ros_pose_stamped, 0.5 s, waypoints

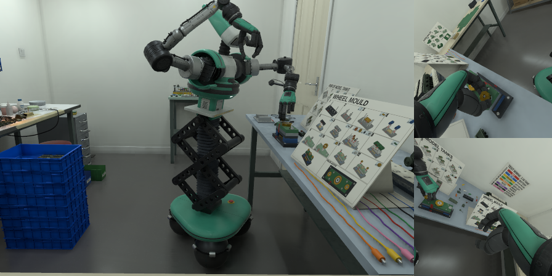R 333 -344 1203, 1 0 -100, 97 26 1, 24, tips 15 27 125, 23 66 126, 6 67 125, -10 40 66, -21 39 59. L 414 -23 905, 2 1 -100, -9 100 1, 18, tips 19 -30 124, 23 -63 124, 5 -63 125, -10 -40 60, -21 -40 54. Base. Camera 743 -1418 1164, -47 84 -26, 87 49 2
right_pose: {position: {x: 0.3330, y: -0.3440, z: 1.2027}, orientation: {x: 0.609, y: 0.794, z: 0.005, w: 0.004}}
right_gripper: {position: 0.0240}
right_thumb: {thumb_x: 0.0151, thumb_y: 0.0272, thumb_z: 0.1246}
right_index: {index_x: 0.0234, index_y: 0.0657, index_z: 0.1256}
right_middle: {middle_x: 0.0060, middle_y: 0.0667, middle_z: 0.1250}
right_ring: {ring_x: -0.0099, ring_y: 0.0402, ring_z: 0.0659}
right_little: {little_x: -0.0209, little_y: 0.0391, little_z: 0.0594}
left_pose: {position: {x: 0.4142, y: -0.0226, z: 0.9052}, orientation: {x: -0.045, y: 0.999, z: 0.004, w: 0.011}}
left_gripper: {position: 0.0179}
left_thumb: {thumb_x: 0.0185, thumb_y: -0.0300, thumb_z: 0.1239}
left_index: {index_x: 0.0231, index_y: -0.0629, index_z: 0.1244}
left_middle: {middle_x: 0.0052, middle_y: -0.0630, middle_z: 0.1246}
left_ring: {ring_x: -0.0099, ring_y: -0.0398, ring_z: 0.0599}
left_little: {little_x: -0.0213, little_y: -0.0396, little_z: 0.0543}
base: {forward: 0.0000, left: 0.0000, turn_left: 0.000}

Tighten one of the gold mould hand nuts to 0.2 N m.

right_pose: {position: {x: 0.3341, y: -0.3442, z: 1.2023}, orientation: {x: 0.612, y: 0.791, z: 0.004, w: 0.001}}
right_gripper: {position: 0.0239}
right_thumb: {thumb_x: 0.0152, thumb_y: 0.0268, thumb_z: 0.1246}
right_index: {index_x: 0.0234, index_y: 0.0659, index_z: 0.1256}
right_middle: {middle_x: 0.0059, middle_y: 0.0659, middle_z: 0.1251}
right_ring: {ring_x: -0.0100, ring_y: 0.0403, ring_z: 0.0650}
right_little: {little_x: -0.0209, little_y: 0.0387, little_z: 0.0593}
left_pose: {position: {x: 0.4152, y: -0.0232, z: 0.9059}, orientation: {x: 0.431, y: 0.902, z: 0.001, w: 0.008}}
left_gripper: {position: 0.0033}
left_thumb: {thumb_x: 0.0123, thumb_y: -0.0464, thumb_z: 0.1189}
left_index: {index_x: 0.0225, index_y: -0.0564, index_z: 0.1224}
left_middle: {middle_x: 0.0060, middle_y: -0.0535, middle_z: 0.1210}
left_ring: {ring_x: -0.0098, ring_y: -0.0416, ring_z: 0.0560}
left_little: {little_x: -0.0215, little_y: -0.0414, little_z: 0.0513}
base: {forward: 0.0002, left: 0.0000, turn_left: 0.000}
